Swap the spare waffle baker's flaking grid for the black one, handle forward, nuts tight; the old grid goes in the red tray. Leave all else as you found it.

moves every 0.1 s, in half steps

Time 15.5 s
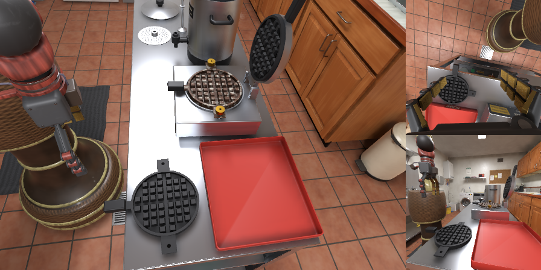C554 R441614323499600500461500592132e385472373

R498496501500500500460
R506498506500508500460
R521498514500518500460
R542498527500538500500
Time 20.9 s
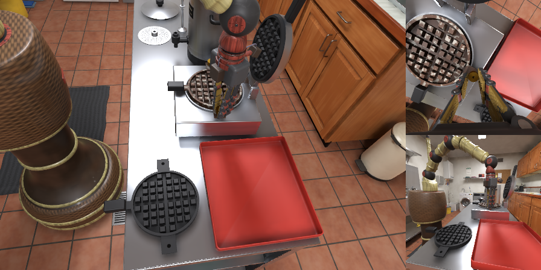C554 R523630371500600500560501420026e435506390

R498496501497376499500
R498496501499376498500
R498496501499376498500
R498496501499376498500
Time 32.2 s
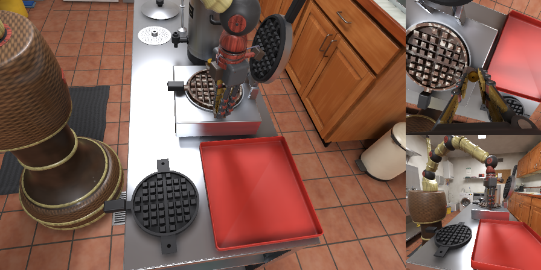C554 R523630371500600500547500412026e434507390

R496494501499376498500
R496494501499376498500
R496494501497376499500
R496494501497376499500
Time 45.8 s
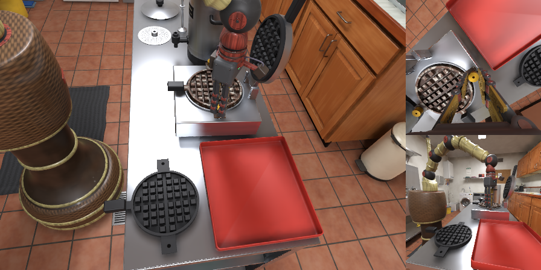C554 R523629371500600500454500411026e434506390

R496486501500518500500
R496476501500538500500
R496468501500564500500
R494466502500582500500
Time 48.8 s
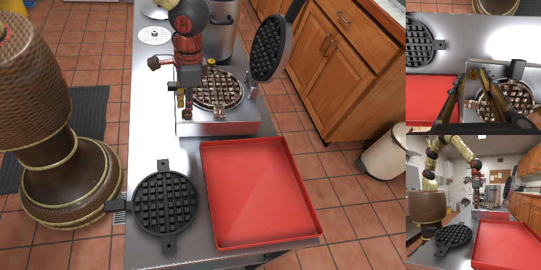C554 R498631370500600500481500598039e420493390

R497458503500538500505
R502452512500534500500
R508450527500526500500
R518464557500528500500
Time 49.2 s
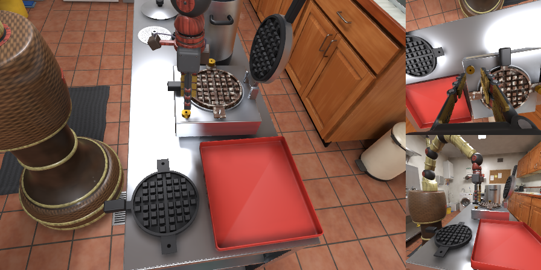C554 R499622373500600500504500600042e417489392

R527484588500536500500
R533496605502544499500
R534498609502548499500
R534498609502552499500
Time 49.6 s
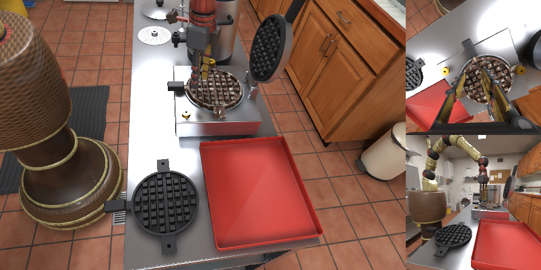C554 R507622395500600499536501593044e421490401

R534496609502552499500
R531498608503550501500
R530500604502546499500
R528502590502538499500
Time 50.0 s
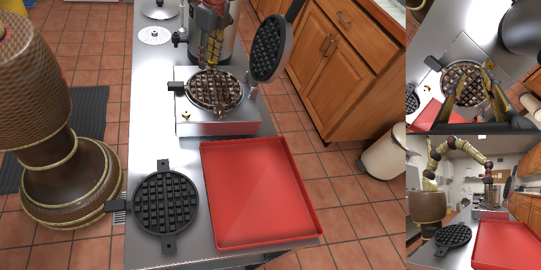C554 R513622414500600499563501577044e425494412

R521502575502528499500
R515502554502518499500
R509502535501512497500
R503502516
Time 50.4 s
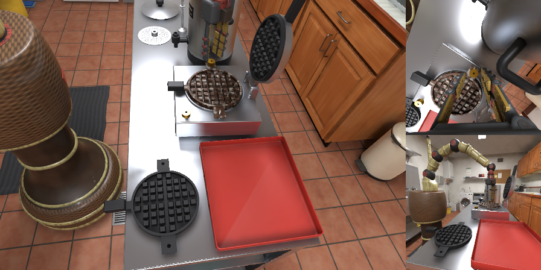C554 R518623427500600500575500566044e428498418

R499498504
hold
Re518502503
hold
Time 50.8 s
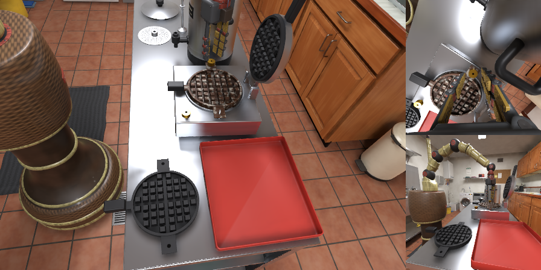C554 R518623427500600500575500566044e428497418

hold
R496508499500502500494
R496518499
R497524499500502500500
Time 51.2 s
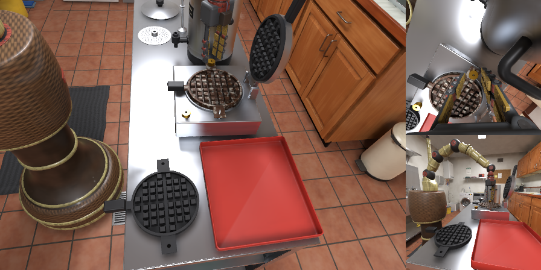C554 R517626427500600500576500565044e429498418

R499522498500502500500
R497518499
R497512499
hold
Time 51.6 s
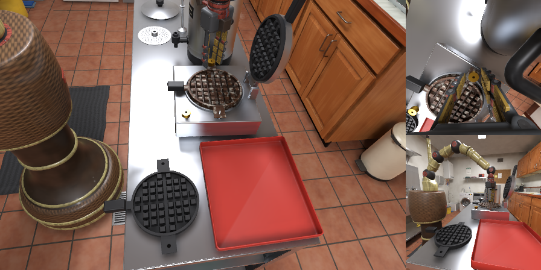C554 R518631427500600500576500565040e431501418

R498498501500500500474
hold
hold
hold
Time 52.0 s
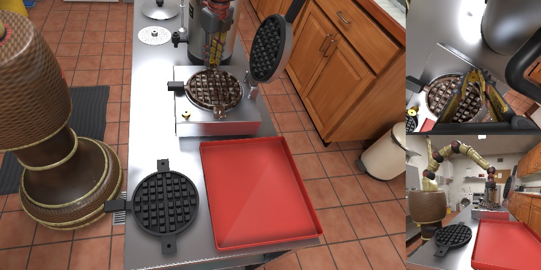C554 R518631427500600500576500565027e431501418

hold
hold
hold
hold
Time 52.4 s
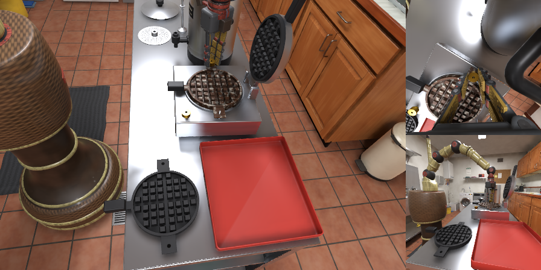C554 R518631427500600500576500565026e431501418

hold
hold
R498496501499450498500
R498496501499400498500
R498496501499378498500
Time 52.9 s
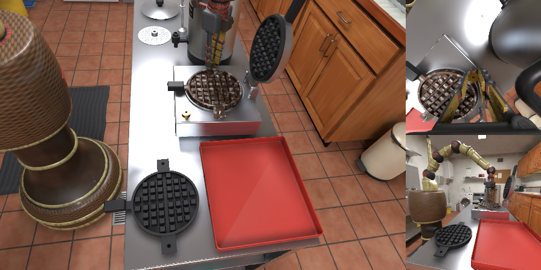C554 R518631427500600500550500587026e431501418

R498496501499378498500
R498496501499376498500
R496496501499376498500
R496496501499376498500
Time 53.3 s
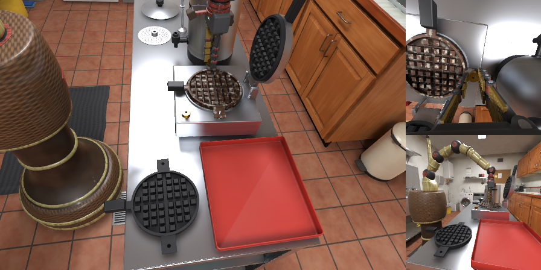C554 R518631427500600500474500597026e431501418

R496496501499376498500
R496496501499376498500
R496496499499376498500
R496496499499376498500
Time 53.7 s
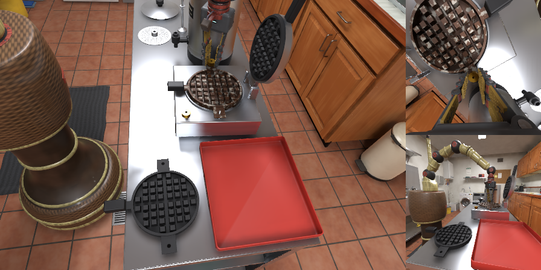C554 R518631427500600501404499529026e431501418

R496496499499376498500
R496496499499376496500
R496496499499376496510
R496496499499376498500
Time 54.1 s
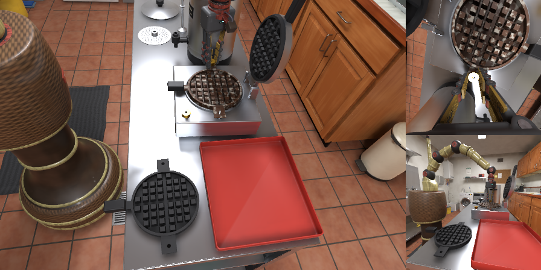C554 R518631427499600500418500443026e431501418

R496496499499382498500
R496496499499410498500
R496496499499452498500
R496496499499524498500
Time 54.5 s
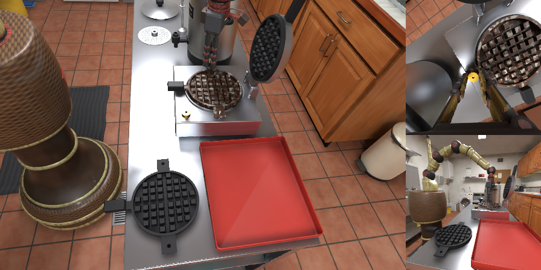C554 R518630427499600500468500405033e431501418

R498496501500588500500
R498498501502618499500
R498498501502624499500
R496496501500624500500
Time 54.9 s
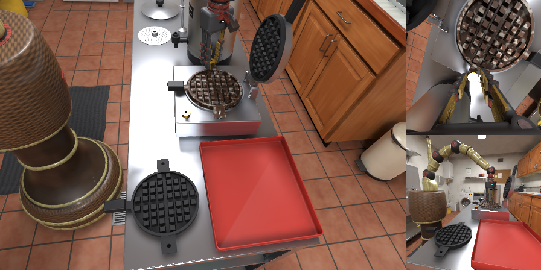C554 R518631427500600500412500452036e431501418

R498494501501624502500
R498496501501624502500
R498498501500624500500
R498498501500622500500
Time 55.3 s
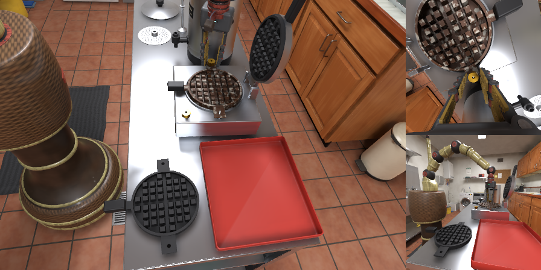C554 R518630427500600500404500528036e431501418

R496496501500622500500
R496496499501624502500
R496496501502624499500
R498496501502624499500
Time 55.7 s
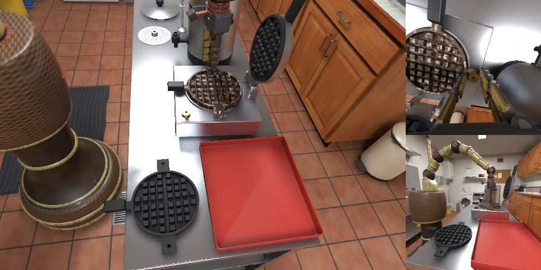C554 R518630427500600500462500593036e431501418

R498496501500624500485
R497496499501624502500
R498496501501618502500
R498496501500590500500
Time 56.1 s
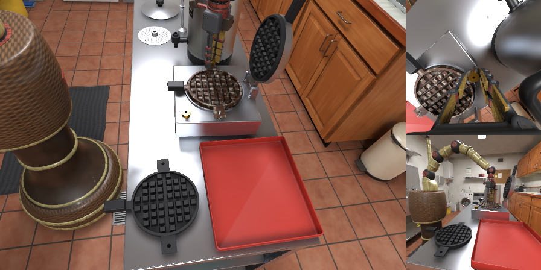C554 R518630427500600500557500582034e431501418

R496496501500554500500
R496496501500518500500
R496496499500486500500
R496496499500440500500
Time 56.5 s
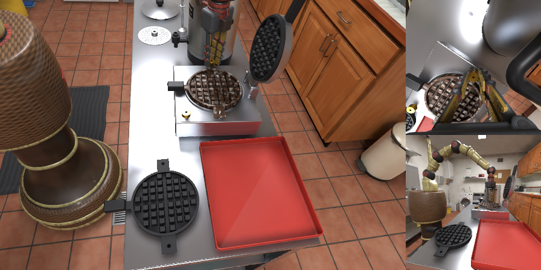C554 R518630427500600500572500570026e431501418

R496496499499400498500
R496496499499380498500
R496496501500376500500
R496496499500376500500
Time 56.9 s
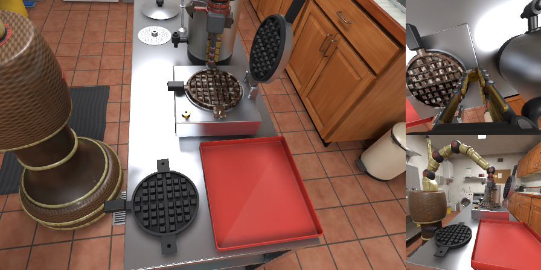C554 R518630427500600500501500600026e431501418

R496496499500376500500
R496496499498376501500
R496496499497376499500
R496496499497376499500
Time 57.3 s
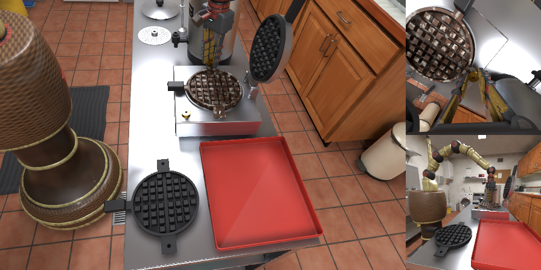C554 R518630427500600500422500563026e431501418

R496496499497376499500
R496496499497376499500
R496496499499376498500
R496496499499376498500
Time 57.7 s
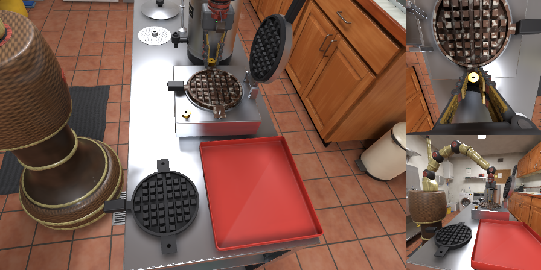C554 R518630427500600500402500478026e431501418

R496496499499376498510
R496496499499376498500
R496496499499382498500
R496496499499418498500
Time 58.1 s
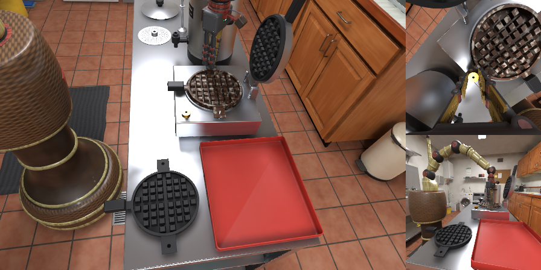C554 R518630427499600500455500411028e431501418

R497496499499458498500
R500496500499484498500
hold
hold
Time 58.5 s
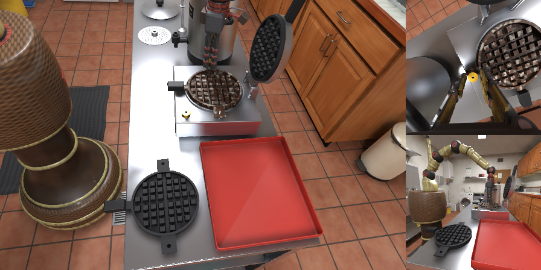C554 R518630427500600500473500404036e431501418

hold
R496496501500550500500
R496496501500600500500
R496496501501622502500
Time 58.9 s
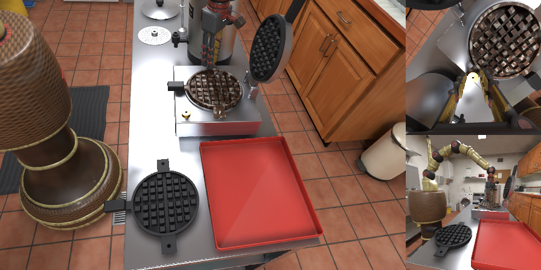C554 R518630427500600500442500419036e431501418

R498496501503624501500
R498496501500624500500
R497496499500624500500
R498496501500624500500
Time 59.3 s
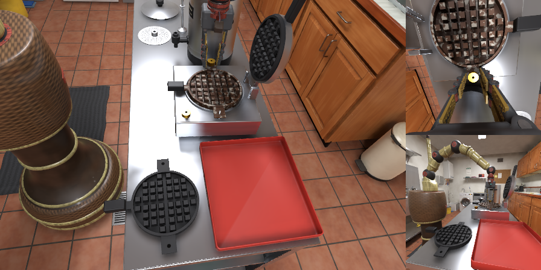C554 R518630427500600500400500506036e431501418

R498496501500624500500
R496496501500624500500
R496496501500624500500
R496496501503624501500
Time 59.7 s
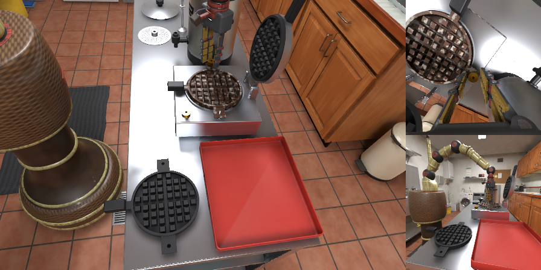C554 R518630427500600500434500575036e431501418

R498496501503622501500
R497496499500622500500
R497496499500624500485
R498496501500624500500
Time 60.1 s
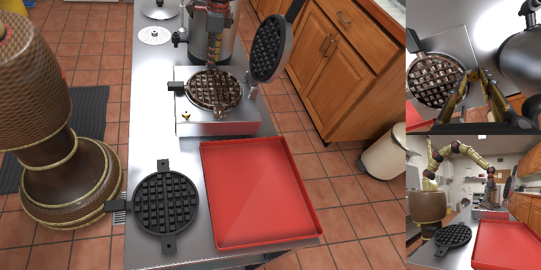C554 R518630427500600500528500596036e431501418

R498496501501618502500
R496496501501590502500
R496496501502554499500
R496496501499518498500
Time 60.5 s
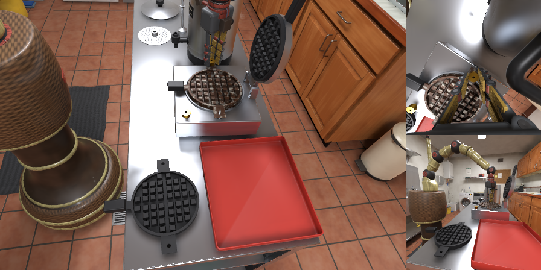C554 R518630427500600500575500566027e431501418

R496496501500486500500
R498496501500440500500
R498496501500400500500
R496496501499380498500
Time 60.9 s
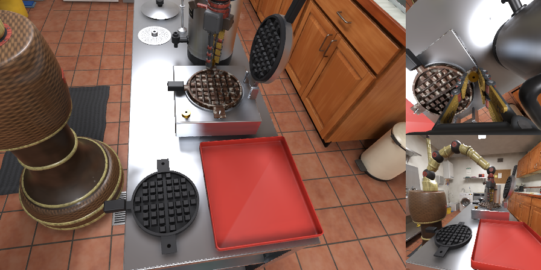C554 R518630427500600500533500594026e431501418

R496496501499378498500
R496496501499376498500
R496496501500376500500
R496496501500376500500
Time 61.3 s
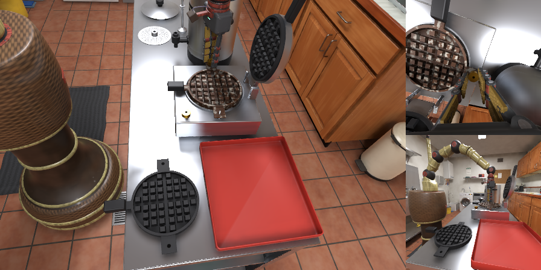C554 R518630427500600500447500585026e431501418

R496496501497376499500
R496496501497376499500
R496496499499376498500
R496496499499376498500
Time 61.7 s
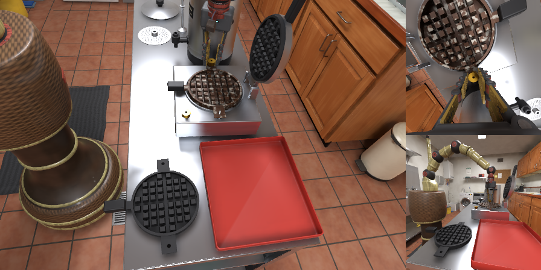C554 R518630427500600501401500512026e431501418

R496496499499376498500
R496496499497376499500
R496496499497376499510
R496496499499376498500
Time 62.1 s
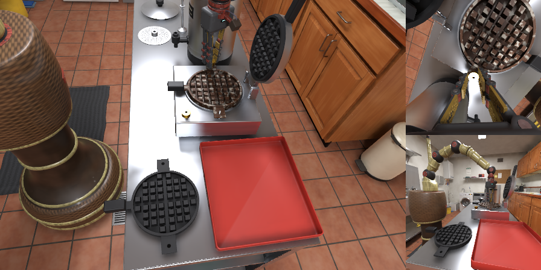C554 R518630427500600500429500429026e431501418

R496496499499384498500
R496496499499418498500
R498496501
R498496501500534500500
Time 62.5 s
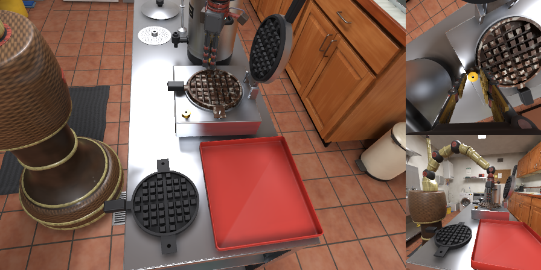C554 R518630427500600500467500406036e431501418

R498496501500592500500
R498496501500620500500
R498496501500624500500
R498496501501624502500
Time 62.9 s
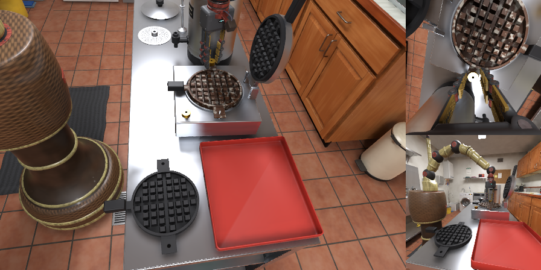C554 R518630427500600500407500462036e431501418

R498496501501624502500
R498498501500624500500
R498496501500624500500
R496496501500624500500
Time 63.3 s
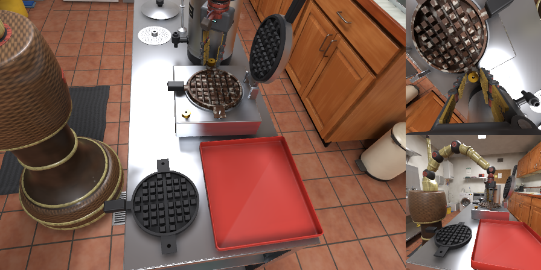C554 R518630427500600500413500549036e431501418

R496496501502624499500
R496496501502622499500
R497496499501622502500
R497496499501624502500
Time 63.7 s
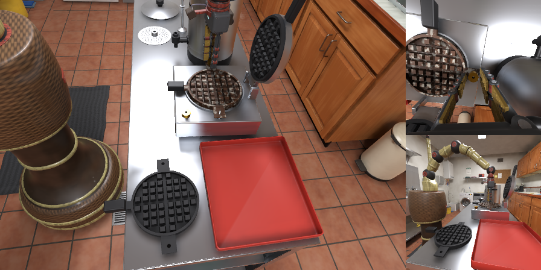C554 R518630427500600500484500599036e431501418

R498498501500624500485
R498496501500624500500
R496496501500618500500
R498496501502590499500
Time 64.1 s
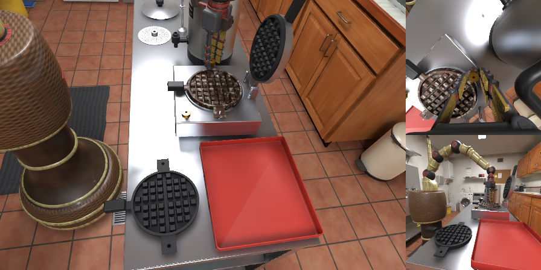C554 R518630427500600499564500577035e431501418

R496496501502556499500
R497496499500526500500
hold
hold
